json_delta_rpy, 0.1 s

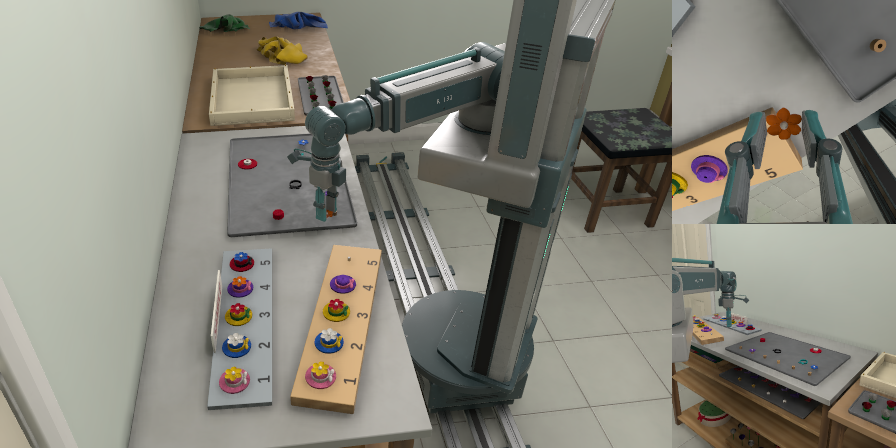R 313 389 108, 0 0 -100, -9 -100 0, 33. Base. Camera -261 1426 944, 38 -71 -59, -89 -46 0

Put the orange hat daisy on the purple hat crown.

{"arm": {"position": {"x": -14.7, "y": 19.4, "z": 0.8}, "rotation": {"roll": 0.2, "pitch": -0.2, "yaw": -1.2}, "grip": 0.02}}
